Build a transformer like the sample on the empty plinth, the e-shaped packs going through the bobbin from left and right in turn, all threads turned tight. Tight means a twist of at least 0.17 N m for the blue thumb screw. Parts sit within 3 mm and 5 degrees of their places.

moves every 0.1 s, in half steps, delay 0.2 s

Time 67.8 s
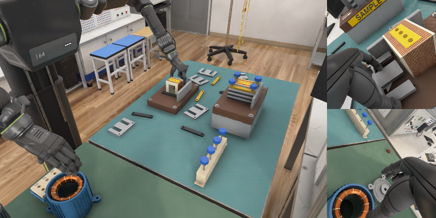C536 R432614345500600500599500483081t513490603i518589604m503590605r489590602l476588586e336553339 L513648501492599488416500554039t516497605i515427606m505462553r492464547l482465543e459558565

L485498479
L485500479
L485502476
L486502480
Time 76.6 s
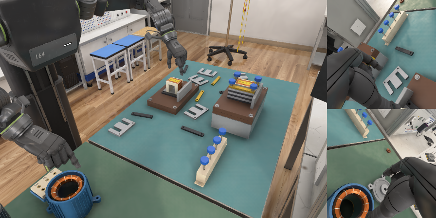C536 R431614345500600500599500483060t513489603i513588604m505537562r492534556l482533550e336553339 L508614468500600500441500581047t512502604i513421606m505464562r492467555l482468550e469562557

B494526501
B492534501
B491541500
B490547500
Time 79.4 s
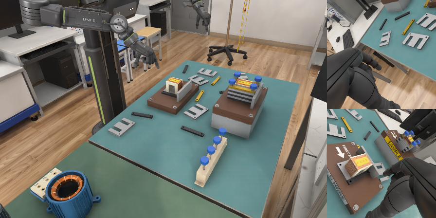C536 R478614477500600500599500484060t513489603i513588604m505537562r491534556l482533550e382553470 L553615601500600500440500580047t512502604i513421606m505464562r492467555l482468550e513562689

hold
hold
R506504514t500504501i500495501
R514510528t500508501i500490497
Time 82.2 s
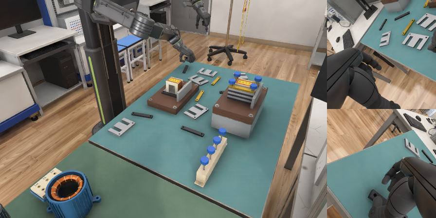C536 R529654568500600500596500472015t514520590i514559591m505537562r492534556l482533550e472582513 L553614600500600500440500580047t512502604i513421606m505464562r492467555l482468550e513562689

hold
R499498496
hold
hold
R497498497
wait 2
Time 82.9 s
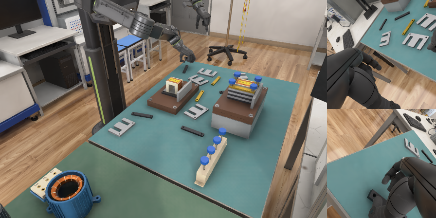C536 R529654568500600500596500472015t514520590i514559591m505537562r492534556l482533550e472582512 L553614600500600500440500580047t512502604i513421606m505464562r492467555l482468550e513561689

hold
R496506499
R494516500
R494526500
R494530500501500501500
R496530499
R497524500
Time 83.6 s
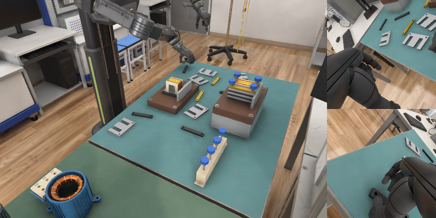C536 R529656568500600500596500472015t514520590i514559591m505537562r492534556l482533550e471583513 L553614600500600500440500580047t512502604i513421606m505464562r492467555l482468550e513561689

R497516500
R497508500
hold
hold
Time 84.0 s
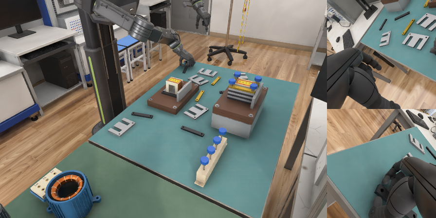C536 R529660568500600500596500472015t514520590i514559591m505537562r492534556l482533550e471586514 L553614600500600500440500580047t512502604i513421606m505464562r492467555l482468550e513561689

Rt501502500i500498501
Rt501505500i500496501
hold
Ri500496501
Ri500496501
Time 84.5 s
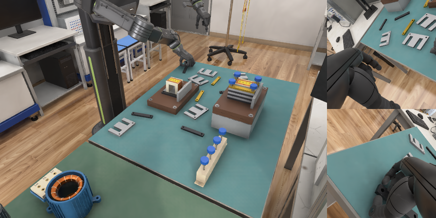C536 R529661568500600500596500472011t514523590i514557591m505537562r492534556l482533550e470586514 L553614600500600500440500580047t512502604i513421606m505464562r492467555l482468550e513562689

Rt500501500i500496501
Rt500502500i500496501
Rt500503500i500496501
Rt500499500i500500501
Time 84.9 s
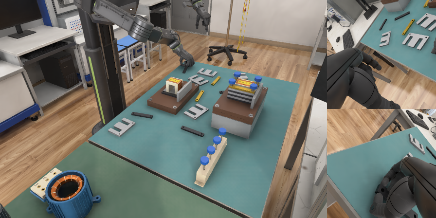C536 R529661568500600500596500472007t515525590i515553591m505537562r492534556l482533550e470586514 L553614600500600500440500580047t512502604i513421606m505464562r492467555l482468550e513562689

Rt500506497i501494497m500500499r500500498l500500499
Rt502514493i503488493m500500497l501500498
Rt502518490i503484490r500500497
Rm500500497l501500498
Rt502518490i500483490m500500497r500500498l501500498
Rr500500498
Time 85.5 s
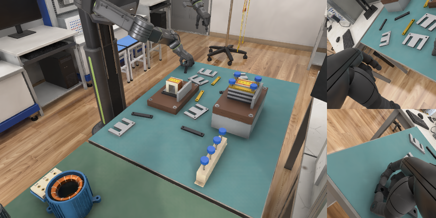C536 R529661568500600500596500472004t515527590i519551590m505537560r492534554l482533549e470586514 L553614600500600500440500580047t512502604i513421606m505464562r492467555l482468550e513562689

R497496497m500500497r500500498l500500498
R497488497r500500498l500500498
R499478499
R497470500i504482488m500500498r500500498l500500498
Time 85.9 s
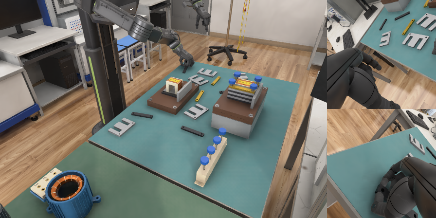C536 R529661568500600500596500473004t514527590i516551591m505537556r492534551l483533547e470586514 L553614601500600500440500580047t512502604i513421606m505464562r492467555l482468550e513562689

R496468496499498501500
R493470487499494501500
R486472472499484501500t502519489m500501499r500501499l500501499
R480474455499474501500
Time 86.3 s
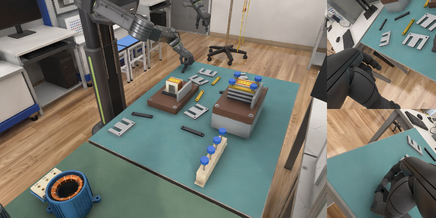C536 R529657568500600500596500473004t515527591i515551591m505537554r492533549l482533544e471585512 L553614600500600500440500580047t512502604i513421606m505464562r492467555l482468550e513561689

R471472431497462503500
R464468409499450504500
R457462394497442506500r500501499l500501499e441424389
R451460385497436506500e434412394
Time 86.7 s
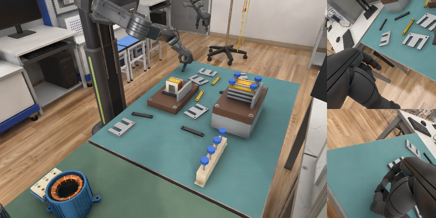C536 R526653562499600499599501484005t516527591i515551591m505538553r492534548l482534543e468580504 L553614600500600500440500580047t512502604i513421606m505464562r492467555l482468550e513562689

R450458381496432504500e431400405
R448458379494432506500e430392418
R447456378494430506500e435386435 Le501504499
R448456379496432507500e442384453
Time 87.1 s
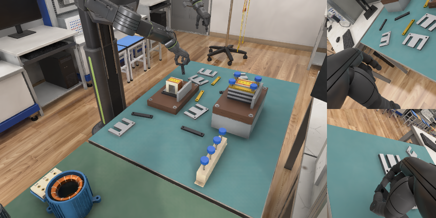C536 R519648545497600496598504517005t516527591i515551591m505538553r492535547l482535543e458568487 L553614600500600500440500580047t512502604i513421606m505464562r492467555l482468550e513561689

R453458387496436504500e448392467
R460460394497442503500e446422471
R465462399496448501500e428474461
R465464405496448501500
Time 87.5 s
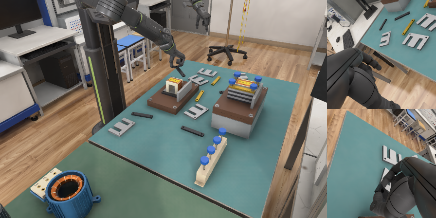C536 R511641526496600492585508552005t516527591i515551591m505538553r492535547l482535543e448551478 L553614600500600500440500580047t512502604i513421606m505464562r492467555l482468550e513562689

R465470414497450500500
R467480426499456499500
R475494440499466499500
R480508455497476500500
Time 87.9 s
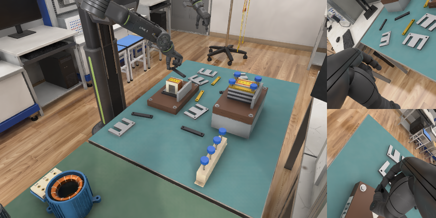C536 R506636510498599488567510573005t516527591i515551591m505538553r492535547l482535543e436550472 L553614600500600500440500580047t512502604i513421606m505464562r492467555l482468550e513561689

R490526465499484501500
R493544473499490501500
R497552480
R499548484e514528506
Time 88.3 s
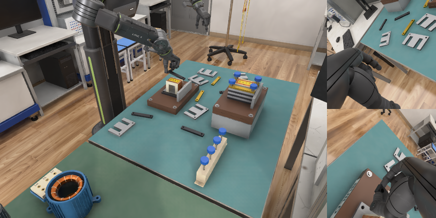C536 R503636502500599487555510583005t516527591i515551591m505538553r492535547l482535543e429555469 L553614600500600500440500580047t512502604i513421606m505464562r492467555l482468550e513561689

R500534492
R499520496
hold
hold
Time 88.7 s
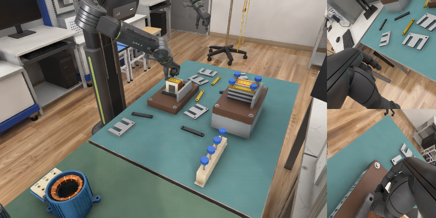C536 R503644499500599487553511584005t516527591i515551591m505538553r492535547l482535543e431560470 L553614600500600500440500580047t512502604i513421606m505464562r492467555l482468550e513562689

hold
hold
hold
hold
hold
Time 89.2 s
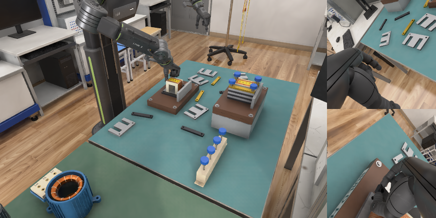C536 R503645499500599487553511584005t516527591i515551591m505538553r492535547l482535543e431560470 L553614600500600500440500580047t512502604i513421606m505464562r492467555l482468550e513562689

hold
R499508499
R500516497
R500520497t501519488r499501499
R499518496500502497500
R499512496500506497500
R499508496500508497500
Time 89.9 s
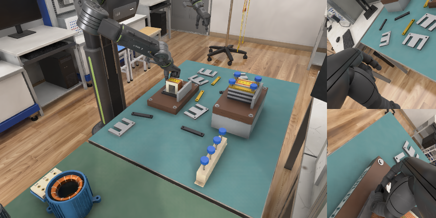C536 R503648499500599487553511584005t515527591i515551591m505538553r492536547l482535543e432562470 L553614600500600500440500580047t512502604i513421606m505464562r492467555l482468550e513562689

R499504496500508500500
R497502494500508500500
R497502494500508500500
R497502494
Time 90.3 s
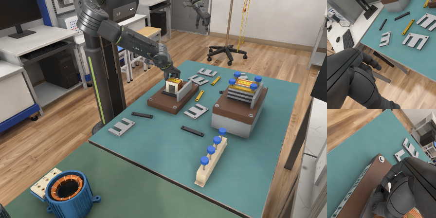C536 R503649498500599487556510582005t514527591i515551591m505538553r491536547l482535542e431563470 L553614600500600500440500580047t512502604i513421606m505464562r492467555l482468550e513562689

R499504496500506500500
R500504494
R500504497
hold
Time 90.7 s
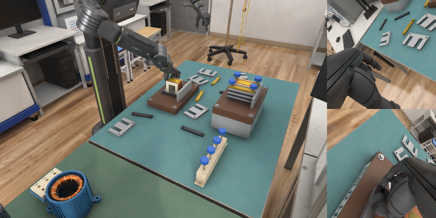C536 R503650497500599487558510580005t513527591i515551592m505538553r491536547l482535542e431563470 L553614600500600500440500580047t512502604i513421606m505464562r492467555l482468550e513562689

hold
hold
Rt502514492i503486491
Rt501505498i501495498
Rt500499500i500501500
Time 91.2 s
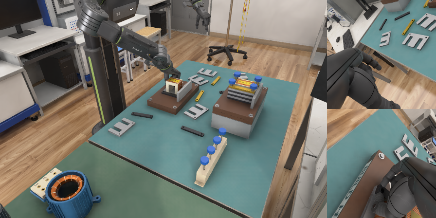C536 R503651497500599487559511580005t514527591i515551592m505538553r491536547l482535542e431563470 L553614600500600500440500580047t512502604i513421606m505464562r492467555l482468550e513562689

Rt500498500
Rt500498500i500502500
Rt500498500i500503500
Rt499495500i499506500m500500501r500499501l500500501
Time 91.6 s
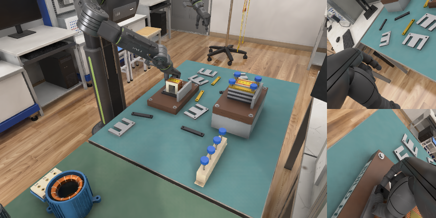C536 R503651497500599487559511580007t514525591i515552592m505538553r491536547l482535542e431563470 L553614600500600500440500580047t512502604i513421606m505464562r492467555l482468550e513562689

Rt500496500m500499505r500499502
Ri499503500m500498506r500498507l500499503
Rt501500500m500499506r500499506l501498505
Rm500500505r500499507
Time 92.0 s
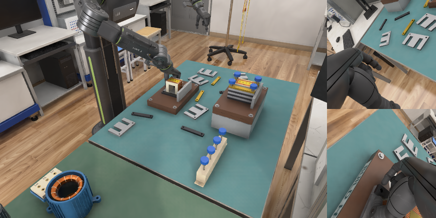C536 R503650497500599487559511580014t513521591i514558592m505537556r491535548l481535543e431563470 L553614600500600500440500580047t512502604i513421606m505464562r492467555l482468550e513562689

Rr500499503l500500503
Rr500500502l500500502
Rl500500502
hold
hold
